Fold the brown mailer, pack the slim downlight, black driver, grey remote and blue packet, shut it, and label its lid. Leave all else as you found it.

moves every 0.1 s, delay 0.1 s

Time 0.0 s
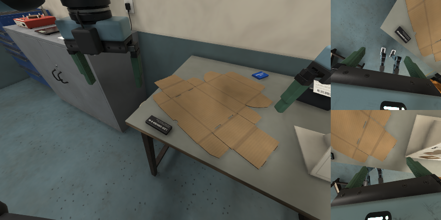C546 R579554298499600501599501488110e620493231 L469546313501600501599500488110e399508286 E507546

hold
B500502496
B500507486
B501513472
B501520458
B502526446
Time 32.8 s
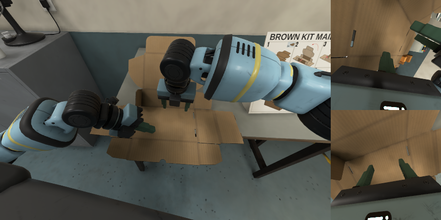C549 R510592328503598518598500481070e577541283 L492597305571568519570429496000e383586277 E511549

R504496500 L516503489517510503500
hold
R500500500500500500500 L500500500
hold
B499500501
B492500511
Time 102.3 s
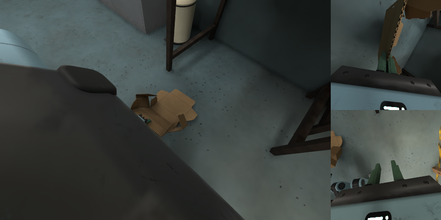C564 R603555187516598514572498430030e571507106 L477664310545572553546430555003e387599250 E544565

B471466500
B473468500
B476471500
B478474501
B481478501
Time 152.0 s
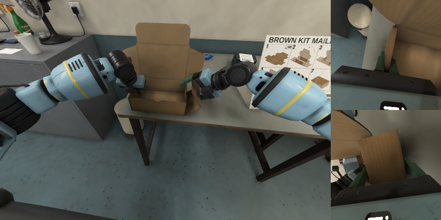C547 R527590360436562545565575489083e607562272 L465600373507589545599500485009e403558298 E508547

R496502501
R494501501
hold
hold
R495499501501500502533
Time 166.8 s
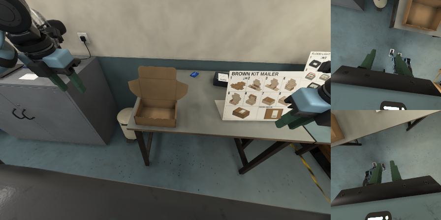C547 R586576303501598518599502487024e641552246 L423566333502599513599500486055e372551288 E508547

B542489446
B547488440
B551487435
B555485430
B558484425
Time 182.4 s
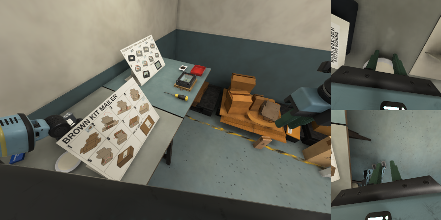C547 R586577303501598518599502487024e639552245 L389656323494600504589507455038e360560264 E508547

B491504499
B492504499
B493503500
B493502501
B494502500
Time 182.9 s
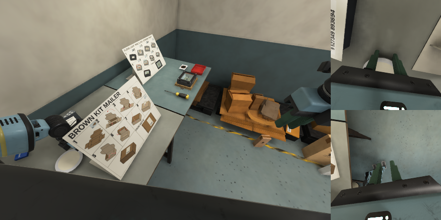C547 R586576303501598518599502487024e639552246 L389656323494600504589507455038e360560264 E508547

B496501500
hold
B499501500
B498501500
B496502500
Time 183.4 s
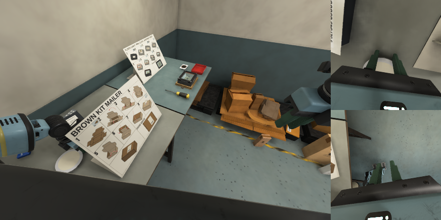C547 R586577303501598518599502487024e639552246 L389656323494600504589507455038e360560264 E508547

B494502500
B492503500
B492503500
B492503500
B494502500
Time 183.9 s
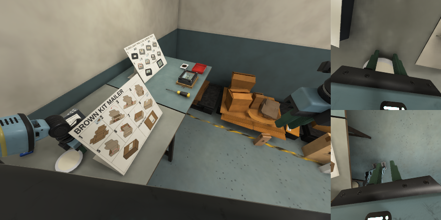C547 R586577303501598518599502487024e639552246 L389656323494600504589507455038e360560264 E508547

B496501500
hold
hold
hold
hold
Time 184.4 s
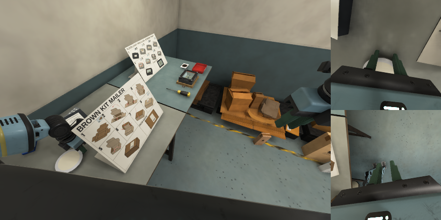C547 R586577303501598518599502487024e639552246 L389656323494600504589507455038e360560265 E508547

hold
L493500502499486496507
L486499504497472493514
L481499503498466495500
L480500501499466499506
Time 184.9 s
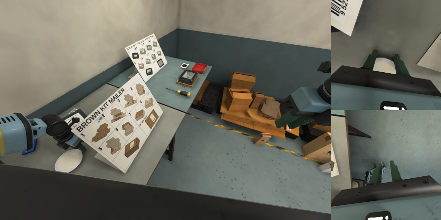C547 R586577303501598518599502487024e639552246 L385656324500600500598500480052e360560264 E508547

L481500498500467500500
L482500496500467500507
L483500492500466500500
L486500487500467501500
L498500479500472501500
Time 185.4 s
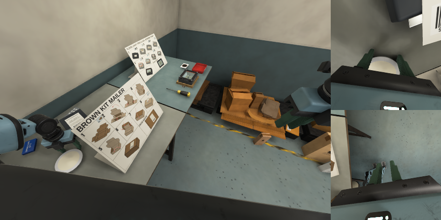C547 R586577303501598518599502487024e639552246 L376656322500600500591500542065e358558259 E508547

L509500471500477500500
L517500468500481499500
L521500470499484499500
L524500473498487498500
L525500475497489497500
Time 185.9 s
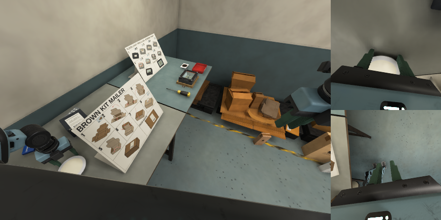C547 R586577303501598518599502487024e639552246 L382656307501600499569500573065e355554251 E508547

L527500477497492497500
L528500478497495497500
L530499480497498497500
L531499482497500496500
L532500482497501496500
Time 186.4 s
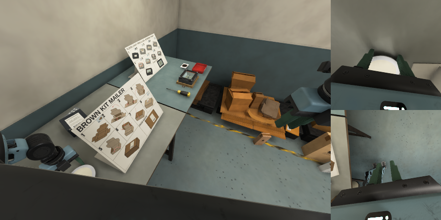C547 R586577303501598518599502487024e639552246 L397656295507600495561500579065e355554251 E508547

L532500482498501496500
L532500482498501496500
L532500482497500496500
L531500482497500497500
L531499482497501497500
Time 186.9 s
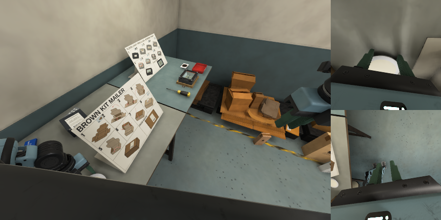C547 R586577303501598518599502487024e639552246 L414656285513599490561500579065e356558254 E508547

L531499482497501496500e505507513
L532499482497501496500e506509514
L531499483497501497500e506511514
L529500482497501497500
L519500490
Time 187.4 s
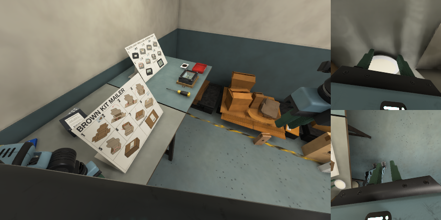C547 R586577303501598518599502487024e639552246 L431656276519597484563501578065e359564261 E508547

hold
hold
hold
L477494514500500500460
L453488529500500500460
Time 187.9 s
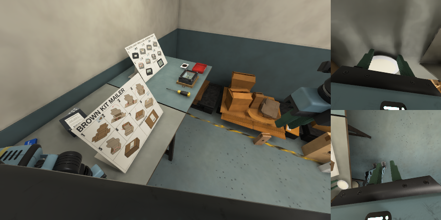C547 R586577303501598518599502487024e639552246 L431655276520597483563500577064e358562260 E508547

L443486537500499499460
L444488537500501500500
L445490539504507502500
L447489542507513503500
L454482546509516503500
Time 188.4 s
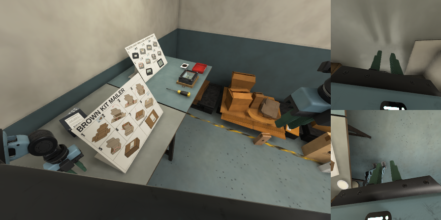C547 R586577303501598518599502487024e639552246 L401648297517598487570497571024e355553250 E508547

L465474549509517504500
L482464549509518504500
L496456548509517504500
L505450545509517504500
L510447540509517504500
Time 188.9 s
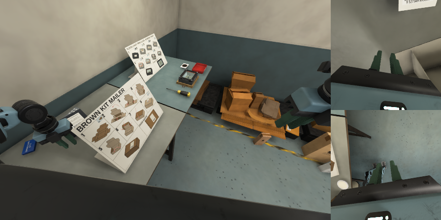C547 R586577303501598518599502487024e639552246 L392627322508600500589493545024e356552255 E508547

L512444533509516504500
L515441527509516504500
L517439523508517504500e504492514
L519439520508517503500
L526440515509517503500
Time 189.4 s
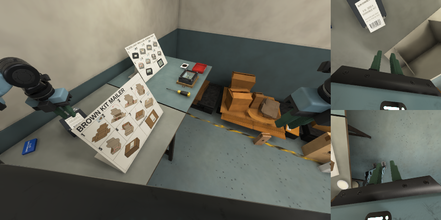C547 R586577303501598518599502487024e639552246 L401595337504599514599494514024e359549263 E508547

L534445509509517503500
L543451503508516504500
L546460498508515504500
L531476497505510502500
hold
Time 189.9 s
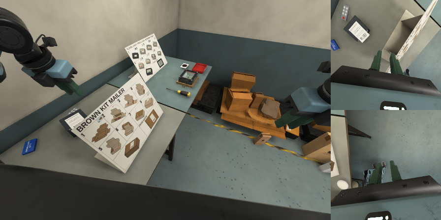C547 R586577303501598518599502487024e639552246 L420572338503596528599501487024e364546275 E508547

hold
hold
hold
hold
B500500502
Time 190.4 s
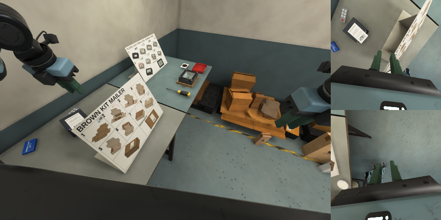C547 R586577303501598518599502487024e639552246 L420572338504596527599500486024e364546275 E508547

B498500508
B495500516
B492500526
B490499534
B488499542
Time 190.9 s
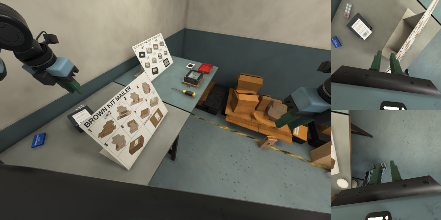C547 R586577303501598518599502487024e639552246 L420572338504596527599500486024e364546275 E508547

B486499550
B485499557
B483499563
B481499568
B479499573
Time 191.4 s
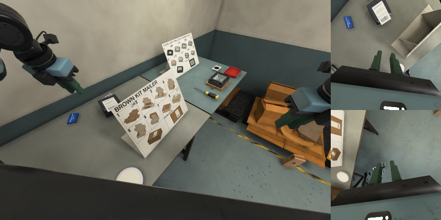C547 R586577303501598518599502487024e639552246 L420572338504596527599500486024e364546274 E508547

B478498577
B478498580
B478498581
B477498582
B477498583
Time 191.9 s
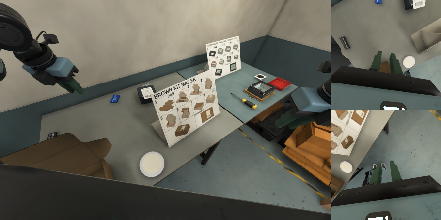C547 R586577303501598518599502487024e639552246 L420572338504596527599500486024e364546275 E508547

B477498582
B478498580
B478498577
B479498573
B481498568
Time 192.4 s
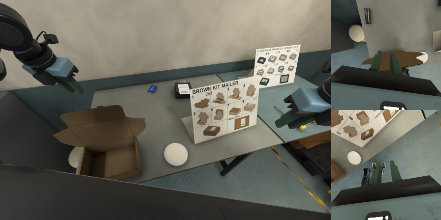C547 R586577303501598518599502487024e639552246 L420572338504596527599500486024e364546275 E508547

B483499563
L501500501 B485499557
B486499550
B488499542
B490500534
